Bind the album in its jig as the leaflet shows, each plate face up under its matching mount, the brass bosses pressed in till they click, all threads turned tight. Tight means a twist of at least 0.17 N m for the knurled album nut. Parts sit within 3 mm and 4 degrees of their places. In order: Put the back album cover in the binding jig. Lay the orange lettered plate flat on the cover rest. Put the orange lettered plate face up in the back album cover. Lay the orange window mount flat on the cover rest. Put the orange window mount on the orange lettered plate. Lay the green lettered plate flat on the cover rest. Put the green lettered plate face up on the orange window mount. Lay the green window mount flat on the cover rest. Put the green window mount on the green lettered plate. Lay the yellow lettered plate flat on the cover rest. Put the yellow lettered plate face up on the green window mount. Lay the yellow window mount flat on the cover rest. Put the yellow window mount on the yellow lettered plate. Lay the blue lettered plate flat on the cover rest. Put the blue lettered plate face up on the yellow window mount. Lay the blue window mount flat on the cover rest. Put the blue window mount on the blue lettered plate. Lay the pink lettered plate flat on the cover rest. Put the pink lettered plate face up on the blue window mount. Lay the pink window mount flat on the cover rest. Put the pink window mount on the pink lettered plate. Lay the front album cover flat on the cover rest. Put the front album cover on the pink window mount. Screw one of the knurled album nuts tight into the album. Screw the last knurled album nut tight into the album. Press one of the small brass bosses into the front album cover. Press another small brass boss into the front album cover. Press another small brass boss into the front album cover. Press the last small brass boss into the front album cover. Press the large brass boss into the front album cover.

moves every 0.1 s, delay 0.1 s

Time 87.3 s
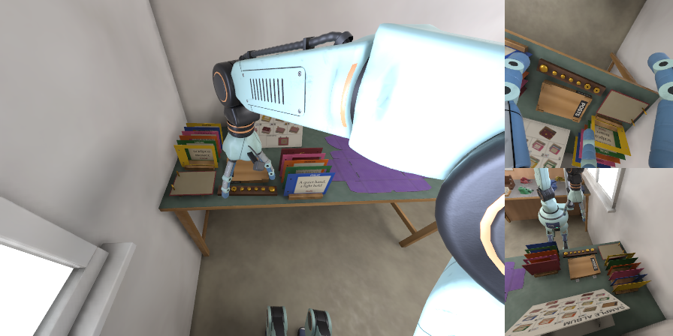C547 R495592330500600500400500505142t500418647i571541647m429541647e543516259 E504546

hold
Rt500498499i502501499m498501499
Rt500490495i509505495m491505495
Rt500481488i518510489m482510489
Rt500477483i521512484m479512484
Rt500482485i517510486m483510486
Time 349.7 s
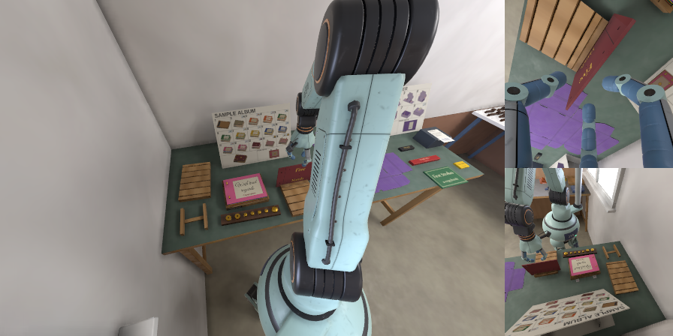C550 R552635378510600500472503596043t500463647i523513647m478513647e535518313 E457550

Rt500504499i493496498m507496498
Rt500513494i480489490m519489490
Rt500506498i494497497m506497497
R499501500t500513496i489494494m511494494
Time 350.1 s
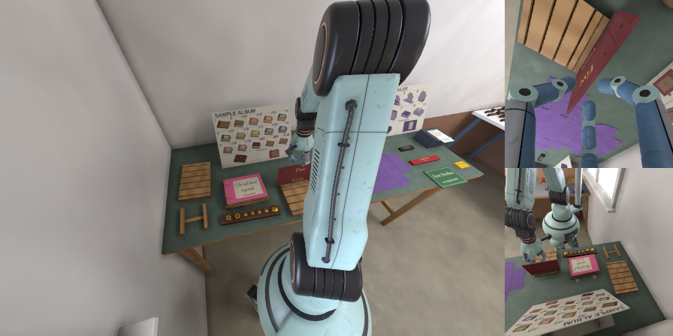C550 R553637379511599500474503596015t500478644i511506642m489506642e535518314 E457550

R497506502498500500500t500496503i511507505m489506505
R496512504496500499500m489506505
R496515504496500499500
R497516502497500500500
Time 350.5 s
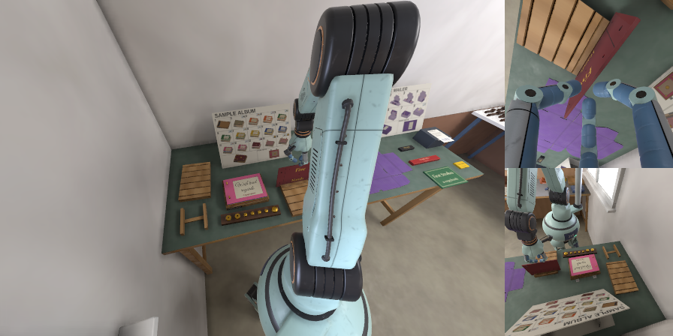C550 R552640379512599497474506596022t500479645i515509644m485509644e535520317 E457550

R499515501i502501501
R500512500
R500507499
hold
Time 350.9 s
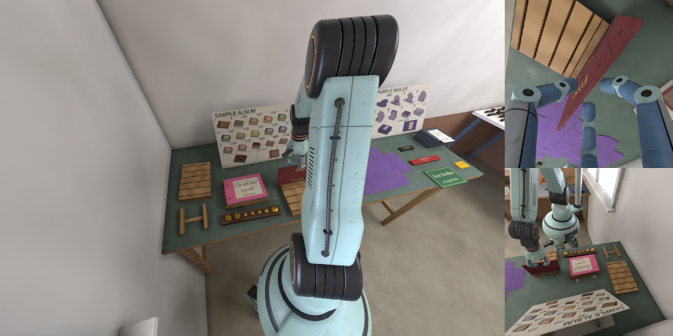C550 R551646380512599494474509596031t500476646i520512647m480512646e535523322 E457550

hold
hold
Rt500504500i496497500m504498500
hold
Rt500504500i496497500m504498500
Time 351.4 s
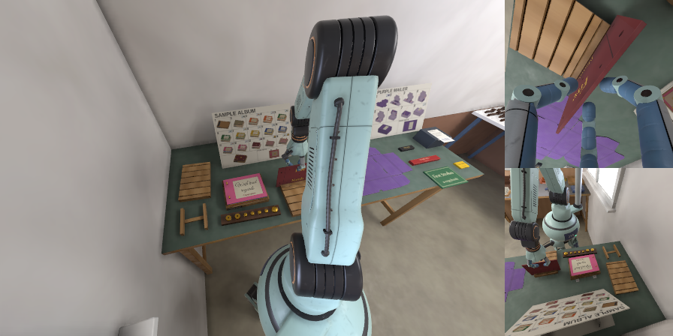C550 R551647380512599494474509596030t500477646i520512647m480512646e535523322 E457550

Rt500504500i495497500m504498500
Rt500504500m504498500
Rt500504500i495497500m504498500
Rt500504500i495497500m504497500
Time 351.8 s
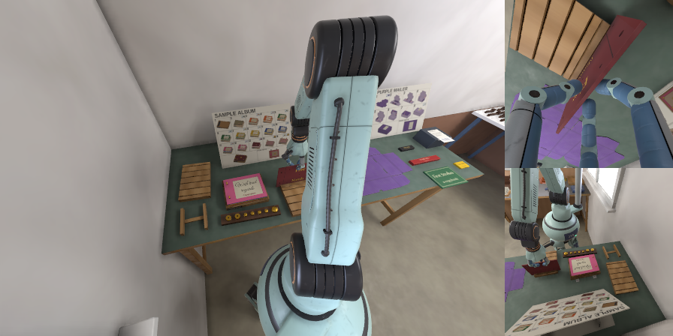C550 R551647380512599494474509596017t500483646i514508647m486509646e535523322 E457550

Rt500504500i495497500m504497500
Rt500504500i495497499m504497500
Rt500500501i495497499m504498500
Rt500499500i495497499m504497500
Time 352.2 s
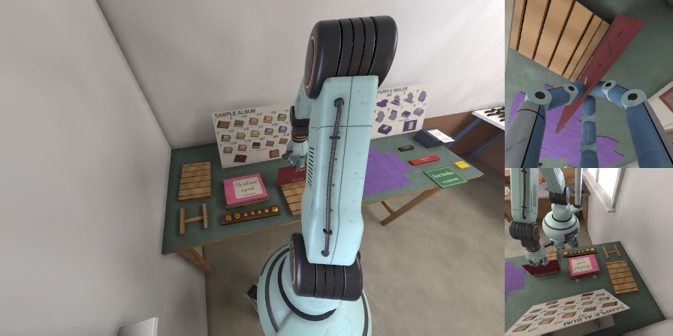C550 R551647380512599494474509596008t500487647i509506647m490506647e535523322 E457550

Ri495497500m500500499
Rt500507497i494496496m506496496
Rt500517492i483490487m517490488
Rt500525485i474484476m527485478
